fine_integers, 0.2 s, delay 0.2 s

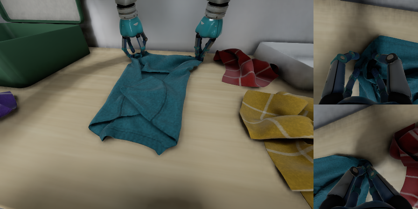R 640 -124 829, 21 4 -98, -90 -39 -20, 0, tips 0 -1 123, 6 0 128, 0 10 129, -6 0 127. L 653 135 828, 23 -6 -97, 70 -69 21, 44, tips 0 29 123, 29 0 123, 0 -29 123, -29 0 123. Base. Head 5 42. Camera 161 7 982, 74 7 -67, 9 -100 0
63978,-12365,82950,-24987,16391,-2289,0,0,-86,12271,588,0,12772,0,970,12896,-618,0,12698,65267,13535,82771,27443,11685,2916,4447,0,2899,12344,2873,0,12343,0,-2887,12293,-2871,0,12347,0,0,0,888,7320

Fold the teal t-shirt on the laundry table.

63976,-12366,82944,-24987,16396,-2289,30,0,2549,9921,-4271,0,8288,0,-4371,8204,3741,0,8325,65112,13616,85004,27444,11684,2916,4462,0,2880,12341,2806,0,12342,0,-2906,12289,-2849,0,12350,6,0,0,878,7300
